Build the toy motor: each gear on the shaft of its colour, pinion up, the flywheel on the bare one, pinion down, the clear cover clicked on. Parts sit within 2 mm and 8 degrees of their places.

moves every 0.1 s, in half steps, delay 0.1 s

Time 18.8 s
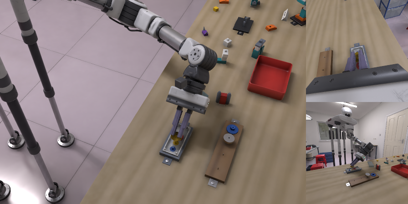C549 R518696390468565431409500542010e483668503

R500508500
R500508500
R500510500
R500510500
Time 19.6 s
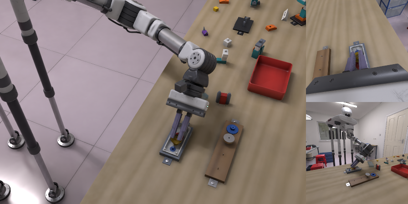C549 R518700390468565431409500542010e482670502

R500510500
R500510500
R500508500
R500506500
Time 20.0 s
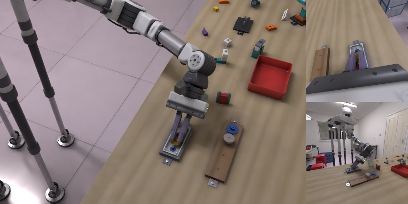C549 R518702390468565431409500542010e482670502

hold
hold
R500502500500500500510
hold
hold
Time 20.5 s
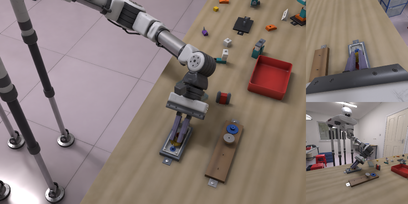C549 R518702390468565431409500542010e482671502

hold
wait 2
R500490500
R500472500
R521458507500496500500
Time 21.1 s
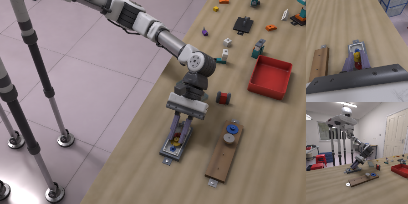C549 R518702390468565431409500542020e482671502

R556454520501490498500
R593466531503484499500
R615484540502482501500
R625496543500480500500
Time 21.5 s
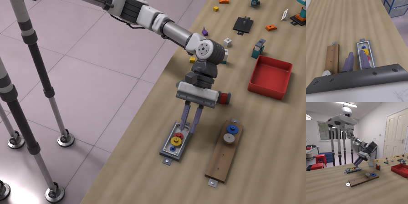C549 R529693393473566430407500536020e485665503

R629500544501478498500
R616508538503478499500
R595520526503482499500
R562532510501488498500
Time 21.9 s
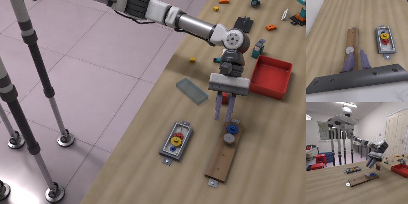C549 R554693402483566427403500522020e490656496

R527538497
R505536491
R500530489
R500520494
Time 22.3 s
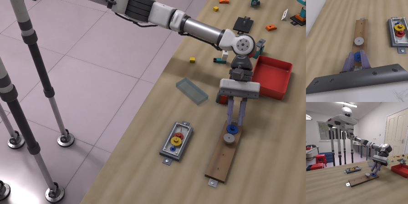C549 R562700402487566426402500517020e490655489

hold
hold
hold
R500502500500500500479
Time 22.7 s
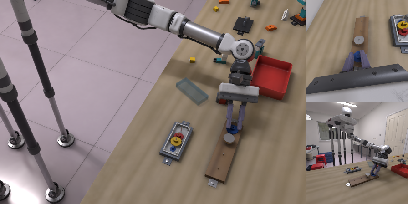C549 R562703401488567426401501517020e490655488

hold
hold
hold
hold
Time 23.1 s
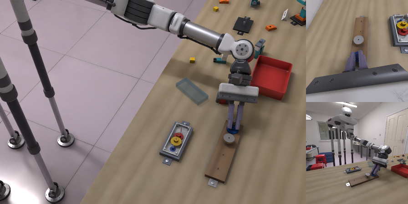C549 R562703401487567427402500517010e490656488

hold
R503496499
R503488499
R503478499
R503470499
R489466496500502500500
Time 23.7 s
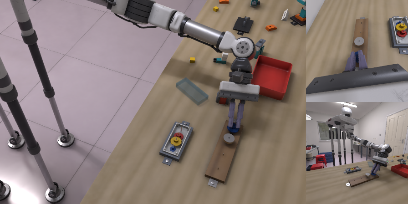C549 R562700401487567427401500517010e490655489

R465460490500506500500
R437466479500510500500
R409482469499514502500
R392496463499518502500
